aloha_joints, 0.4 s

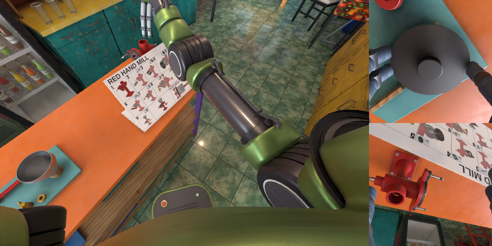R joints -17 83 43 -17 -96 -148, 779 -28 351, -9 9 -99, -93 35 11, 126, tips 0 -75 146, 12 74 147, -12 74 147. L joints 95 61 33 -38 -87 -100, -44 916 36, 2 -1 -100, -100 8 -2, 83, tips 0 50 145, 12 -51 146, -12 -50 146. Torso joints 544. Base. Camera 98 -11 673, 49 -12 -86, -23 -97 0
[1.657, 1.064, 0.576, -0.670, -1.523, -1.744, 0.66, 0.000, 0.050, 0.145, 0.012, -0.051, 0.146, -0.012, -0.050, 0.146, -0.288, 1.441, 0.746, -0.302, -1.670, -2.580, 1.00, 0.000, -0.075, 0.146, 0.012, 0.074, 0.147, -0.012, 0.074, 0.147, 0.544, 0.000, 0.000, 0.000]

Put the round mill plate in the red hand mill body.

[1.537, 1.055, 0.677, -0.640, -1.672, -1.807, 0.54, 0.000, 0.027, 0.143, 0.012, -0.033, 0.146, -0.012, -0.032, 0.146, -0.287, 1.440, 0.746, -0.301, -1.669, -2.580, 1.00, 0.000, -0.075, 0.146, 0.012, 0.074, 0.147, -0.012, 0.074, 0.147, 0.544, 0.000, 0.000, 0.000]
